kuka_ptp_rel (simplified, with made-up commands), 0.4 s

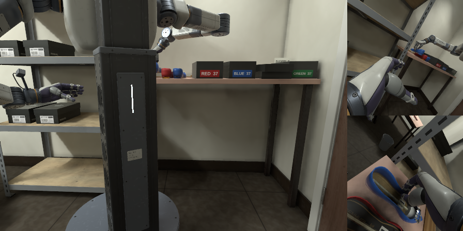R joints 60 87 -63 118 101 -52 -40, 456 -334 882, 16 -8 -98, 46 89 0, 0, tips 15 41 123, 23 53 125, 7 54 124, -10 40 61, -21 39 55. L joints -37 37 -4 115 131 -57 -46, 238 122 764, -30 -93 -23, -87 36 -34, 96, tips 15 12 123, 21 -106 124, 4 -106 125, -13 -107 122, -28 -104 102. Torso joints 602. Base. Camera -727 171 854, 85 -47 -21, -49 -87 0

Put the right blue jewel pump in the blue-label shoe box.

R: PTP_REL {A1 5.73, A2 8.99, A3 4.19, A4 -1.90, A5 12.39, A6 -10.04, A7 -8.22}
R: SET_ring({ring_x 0.2, ring_y 0.3, ring_z -3.0})
R: SET_little({little_x -0.6, little_y 0.1, little_z -1.6})
L: PTP_REL {A1 -0.01, A2 0.02, A3 0.00, A4 0.09, A5 -0.03, A6 0.07, A7 0.06}
